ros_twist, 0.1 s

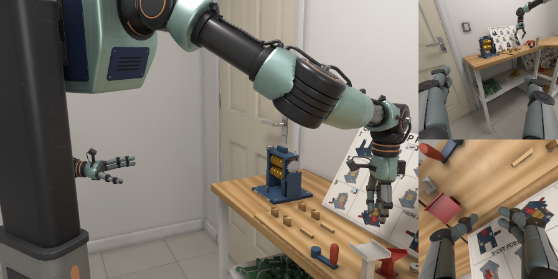R 379 -621 957, 0 0 -100, 94 35 0, 35, tips 0 -27 146, 12 26 147, -12 26 146. L 373 225 931, 44 -90 -2, -88 -43 -19, 126, tips 0 75 145, 12 -74 147, -12 -74 147. Base. Camera -523 -693 1339, 83 51 -23, 52 -85 -2

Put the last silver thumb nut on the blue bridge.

right_twist: {linear: {x: -0.131, y: -0.194, z: -0.073}, angular: {x: -0.02, y: -0.01, z: 0.09}}
right_gripper: {position: 0.035}
right_thumb: {thumb_x: 0.000, thumb_y: 0.000, thumb_z: 0.000}
right_index: {index_x: 0.000, index_y: 0.000, index_z: 0.000}
right_middle: {middle_x: 0.000, middle_y: 0.000, middle_z: 0.000}
left_twist: {linear: {x: 0.000, y: 0.000, z: 0.000}, angular: {x: 0.00, y: 0.00, z: 0.00}}
left_gripper: {position: 0.126}
left_thumb: {thumb_x: 0.000, thumb_y: 0.000, thumb_z: 0.000}
left_index: {index_x: 0.000, index_y: 0.000, index_z: 0.000}
left_middle: {middle_x: 0.000, middle_y: 0.000, middle_z: 0.000}
cmd_vel: {linear: {x: 0.000, y: 0.000}, angular: {z: 0.00}}
